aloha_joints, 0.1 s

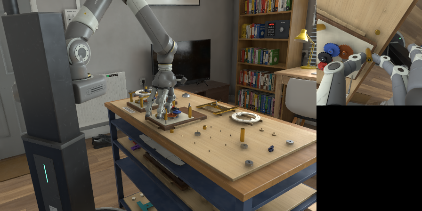R joints 5 37 -56 132 35 44 78, 267 -317 107, -7 1 -100, -99 10 7, 9, tips 0 -18 175, 30 97 176, 0 14 177, -30 95 176. Torso joints 835. Base. Camera -692 -810 461, 84 46 -30, 47 -88 -5
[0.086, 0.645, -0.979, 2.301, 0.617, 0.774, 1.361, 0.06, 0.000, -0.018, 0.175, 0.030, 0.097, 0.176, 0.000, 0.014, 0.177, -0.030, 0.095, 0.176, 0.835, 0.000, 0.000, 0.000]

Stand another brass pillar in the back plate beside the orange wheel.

[0.102, 0.656, -0.963, 2.299, 0.636, 0.764, 1.351, 0.00, 0.000, -0.006, 0.170, 0.030, 0.098, 0.176, 0.000, -0.006, 0.168, -0.030, 0.095, 0.177, 0.835, 0.000, 0.000, 0.000]
